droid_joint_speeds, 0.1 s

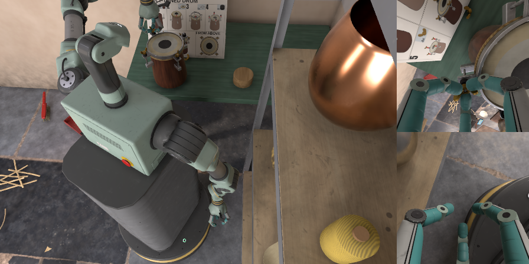R joints 17 19 -109 39 -134 46 117, 88 -314 333, -34 -25 -91, -28 95 -15, 36, tips 0 -26 146, 22 13 147, -22 13 147. L joints 114 44 -119 82 -101 97 -91, 556 328 988, 0 0 -100, -6 -100 0, 11, tips 0 15 131, 6 -6 129, -17 -4 131. Torso joints 338. Base. Camera -249 -478 1839, 43 31 -85, 53 -85 -4

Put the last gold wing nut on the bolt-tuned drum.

[0.00, 0.00, 0.00, -0.01, 0.01, 0.00, -0.01, 0.75, 0.000, 0.000, 0.000, 0.000, 0.000, 0.000, 0.000, 0.000, 0.000, -0.01, -0.01, 0.00, -0.02, 0.00, 0.00, -0.02, 0.41, 0.000, 0.277, 0.055, 0.260, -0.153, 0.063, -0.266, -0.150, 0.065, 0.000, 0.000, 0.000, 0.00]
